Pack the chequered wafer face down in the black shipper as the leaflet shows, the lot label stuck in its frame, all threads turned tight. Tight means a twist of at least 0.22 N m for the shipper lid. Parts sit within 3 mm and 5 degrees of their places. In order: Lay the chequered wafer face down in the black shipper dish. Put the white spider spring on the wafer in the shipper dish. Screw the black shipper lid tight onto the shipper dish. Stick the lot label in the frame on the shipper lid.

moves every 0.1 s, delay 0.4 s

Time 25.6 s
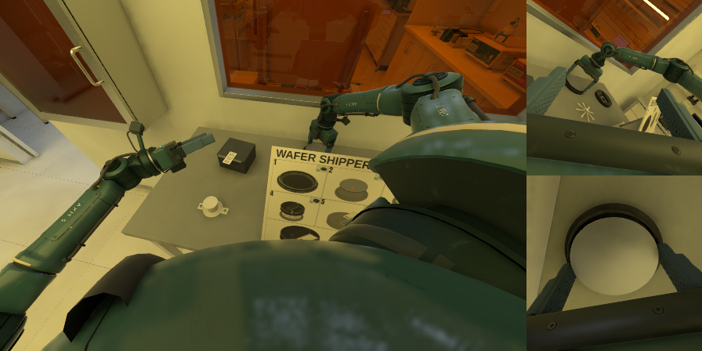C551 R560638396500600500544500410099e583547335 L466578345584492554542446427110e403583242 E466551

hold
R501499500
R500490499e503491500
R497481496e509487496
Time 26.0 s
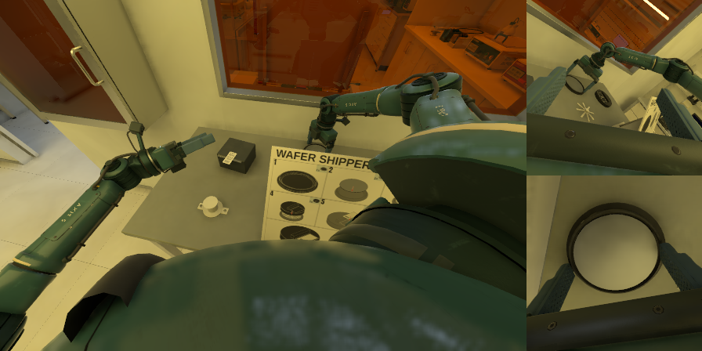C551 R560638396500600500544500410104e583547335 L466578345584492554542446427110e403583242 E466551

R490481480
R483488463
R479493455500499500500
R478496454
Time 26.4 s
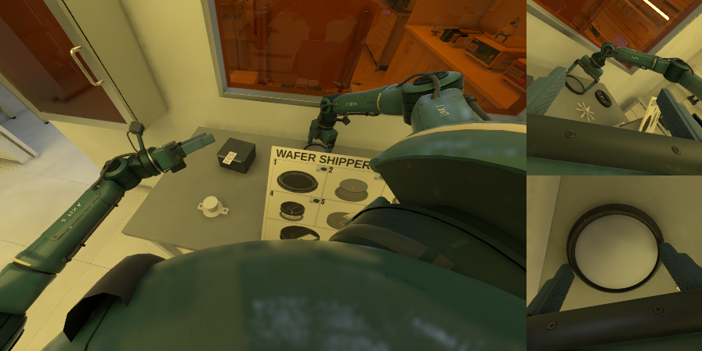C551 R560638396500600500544500410104e583545335 L466578345584492554542446427110e403583242 E466551

R478498453
R478500455499499500500
R482501462
R487503472
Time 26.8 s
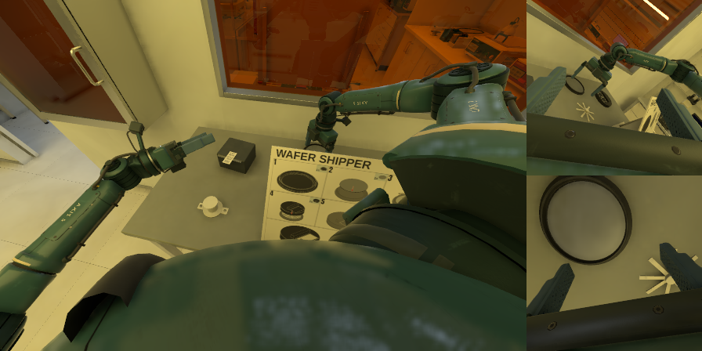C551 R554631383500600501544500410104e593541329 L466578345584492554542446427110e403583242 E466551

R493503485
hold
hold
hold
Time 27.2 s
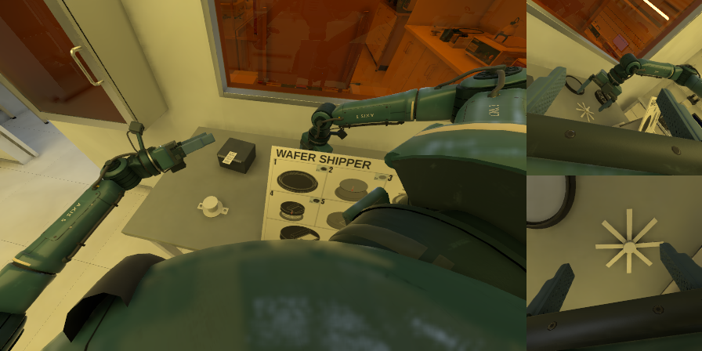C551 R545630365500600501545500411104e598540324 L466578345584492554542446427110e403583242 E466551

R507508501500500500460
R513516502500500500460
R511517502500500500460
R505514501500500500460
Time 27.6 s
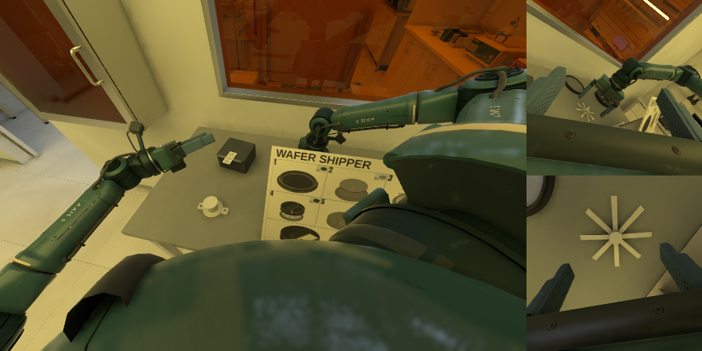C551 R543631360500600500545500411104e599541324 L466578345584492554542446427110e403583242 E466551

R501510500500500500460
R500506500500500500460
R500503500500500500460
R500501500500500500460
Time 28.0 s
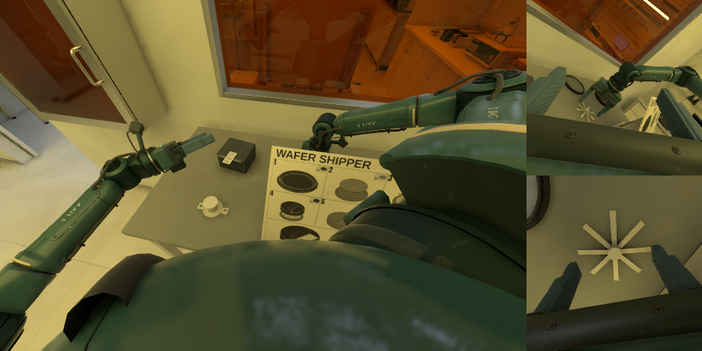C551 R547636360500600500545500411081e599542324 L466578345584492554542446427110e403583242 E466551

hold
hold
hold
hold
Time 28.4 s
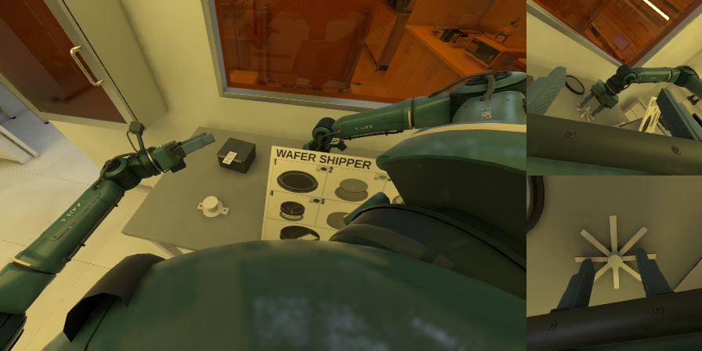C551 R547639360500600500545500411045e598542325 L466578345584492554542446427110e403583242 E466551

hold
R500489500
R501480504500499500500
R504481521500495500500e500494501
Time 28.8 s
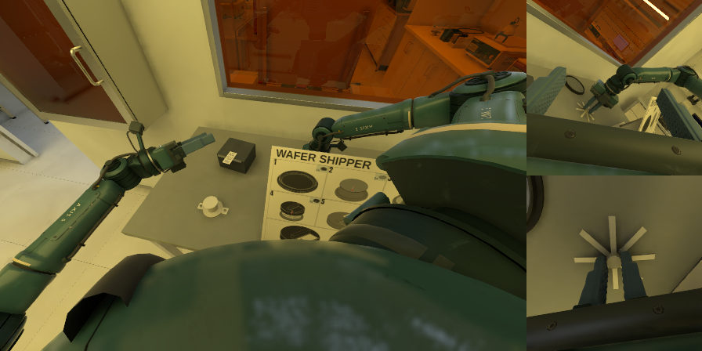C551 R547639360500600500545500411017e598542325 L466578345584492554542446427110e403583242 E466551

R507487539500490500500e489496510
R511492548500488500500e485496514
R515495547500489500500
R519496546501489500500
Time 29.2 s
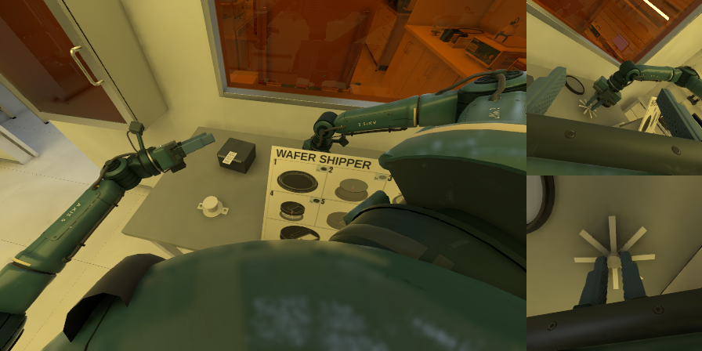C551 R548634362500600500546500411017e599541324 L466578345584492554542446427110e403583242 E466551

R521499544501489500500
R518502535500492500500
R514503526500494500500
R508502513
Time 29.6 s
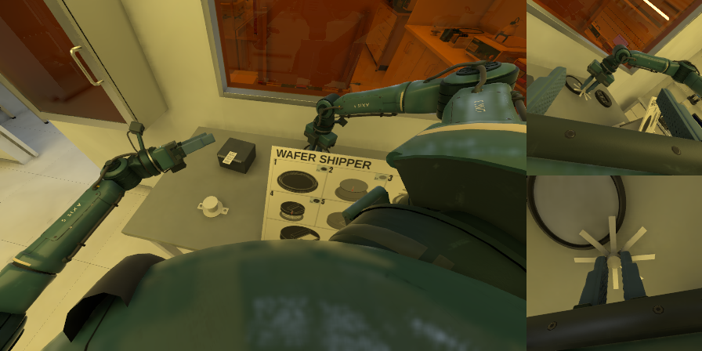C551 R553630383500600500561500420017e593540329 L466578345584492554542446427110e403583242 E466551

R503501504501499499500
R501500500
hold
R501501500
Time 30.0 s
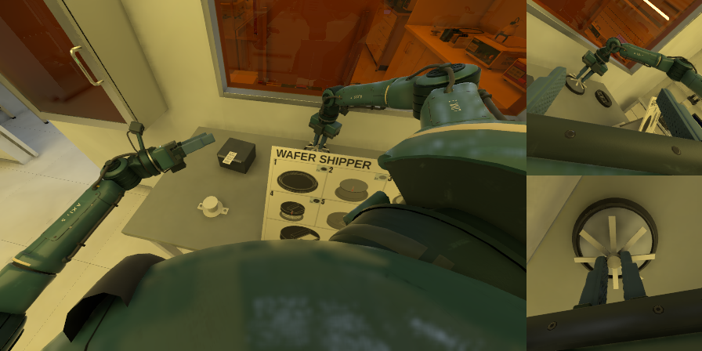C551 R560631396500600499569500428017e586542334 L466578345584492554542446427110e403583242 E466551

R501506499
R502512498
R501513499
R500511499
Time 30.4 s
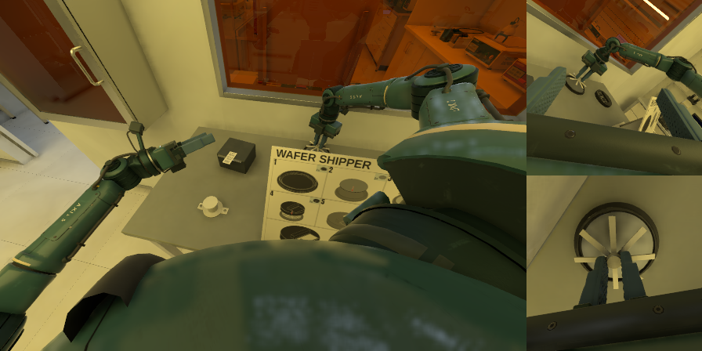C551 R560631396500600500569500428017e585543334 L466578345584492554542446427110e403583242 E466551

R500508500
R500505500
R500502500
hold
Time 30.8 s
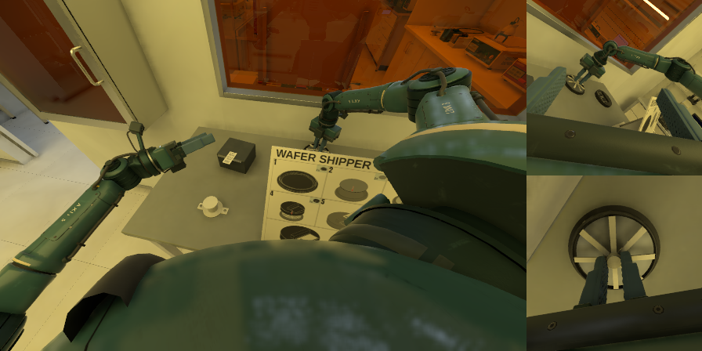C551 R561636396500600500569500428017e584544334 L466578345584492554542446427110e403583242 E466551

hold
R500500500500500500540
R500500500500500500540
R500500500500500500540
R500500500500500500540
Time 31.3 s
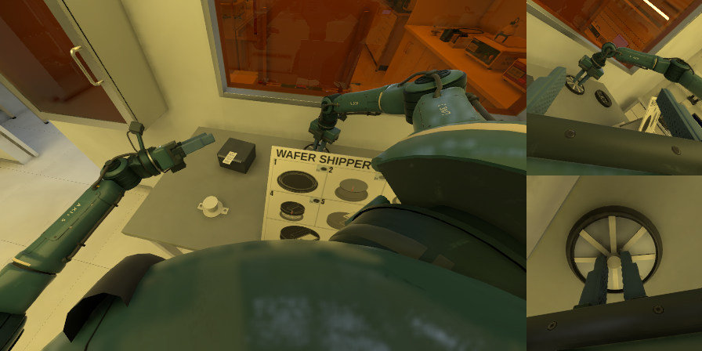C551 R561637396500600500569500428017e583545335 L466578345584492554542446427110e403583242 E466551

R500500500500500500540
R500500500500500500540
R500500500500500500540
R500500500500500500533
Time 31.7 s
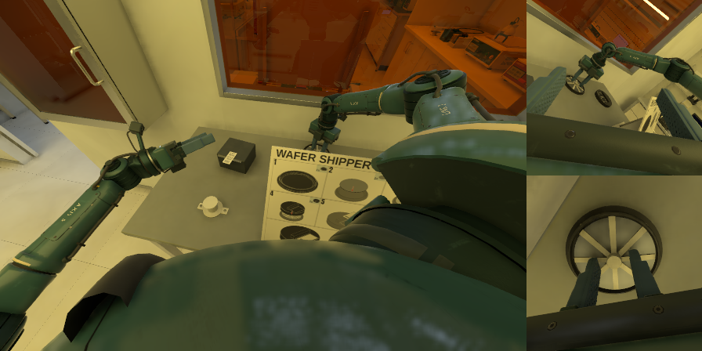C551 R561637396500600500569500428035e583545335 L466578345584492554542446427110e403583242 E466551

hold
hold
hold
hold
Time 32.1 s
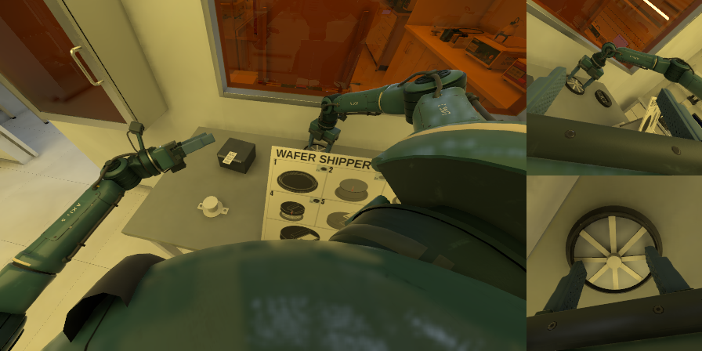C551 R561638396500600500569500428076e583545335 L466578345584492554542446427110e403583242 E466551

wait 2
R500495500
R500484499500499500500
R509480490500493500500
R523483476500483500500
